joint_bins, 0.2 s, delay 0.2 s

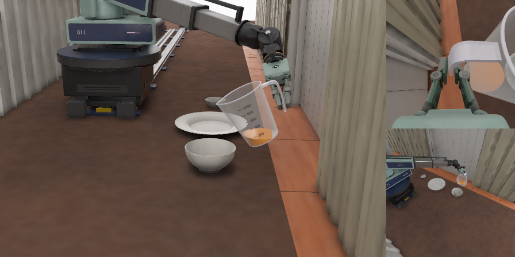R joints -54 79 168 158 -49 -48 -92, 677 654 211, 78 12 -61, -5 -97 -25, 11. Torso joints 15. Base. Camera 1904 491 554, -94 -7 -33, -7 100 0

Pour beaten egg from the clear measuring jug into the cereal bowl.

133 125 119 119 124 152 151 1 128 128 128 128
